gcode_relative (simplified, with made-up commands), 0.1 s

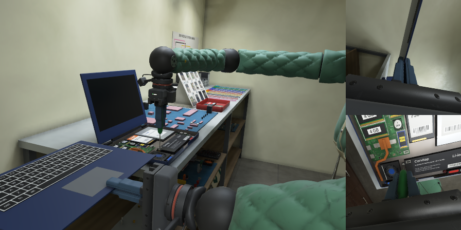R 735 224 109, 0 -1 -100, 2 -100 1, 17. L 653 613 88, 100 0 0, 0 0 100, 3. Base. Camera 392 999 343, 35 -91 -23, -93 -37 6

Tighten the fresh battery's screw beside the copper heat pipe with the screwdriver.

T1 G91 G1 X0.0 Y0.0 Z0.0 A0.0 B0.0 C11.6 S0.0
T2 G91 G1 X0.0 Y0.0 Z0.0 A0.0 B0.0 C0.0 S0.0
